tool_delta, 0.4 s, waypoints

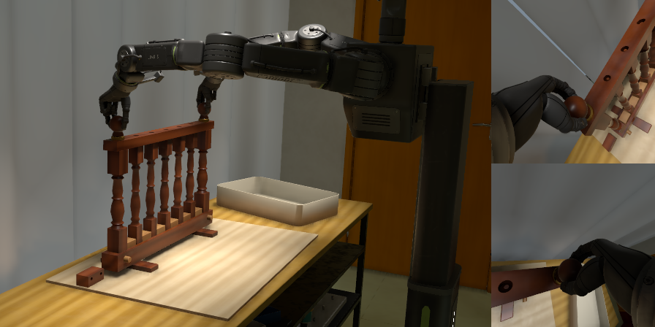R -126 239 2171, 0 100 -1, -40 1 92, 35, tips 12 15 104, 20 63 105, 6 63 105, -8 34 51, -17 33 46. L -327 239 1718, 1 100 -2, 69 -2 -72, 35, tips 14 -14 104, 20 -62 105, 5 -62 105, -8 -34 51, -17 -33 46. Base. Camera 658, 1 19 98, 100 -4 0

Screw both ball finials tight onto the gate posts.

R500500498499500543485t503520496i499489498m500490497r500500498l500501498 L499499498503501542485t500480496i499512497m500511497r500500498l500500498 B500500500
